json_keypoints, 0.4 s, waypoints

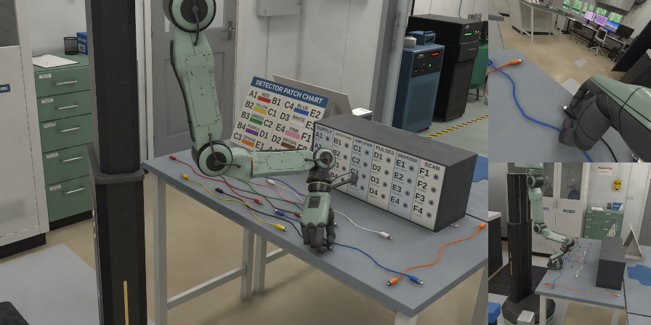R 454 -154 -1, 20 -20 -96, -73 -68 -1, 14, tips 22 33 128, 23 80 131, 8 52 90, -13 49 80. Base. Camera -266 -1411 831, 32 87 -37, 95 -32 4
{"arm": {"points": [430.3, -130.2, 113.9, 466.7, -142.6, -1.1, 441.5, -166.2, -1.3], "thumb": [22.2, 32.6, 128.5], "index": [23.0, 79.9, 130.6], "middle": [7.9, 52.4, 89.7], "ring": [-13.4, 48.6, 80.3]}, "base": [0.0, 0.0, 0.000]}

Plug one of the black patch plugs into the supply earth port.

{"arm": {"points": [429.7, -130.7, 112.2, 466.4, -143.1, -2.7, 441.0, -166.8, -3.0], "thumb": [22.2, 32.3, 128.5], "index": [22.8, 79.3, 130.3], "middle": [7.9, 52.9, 89.7], "ring": [-13.4, 48.1, 80.1]}, "base": [0.1, 0.0, 0.000]}
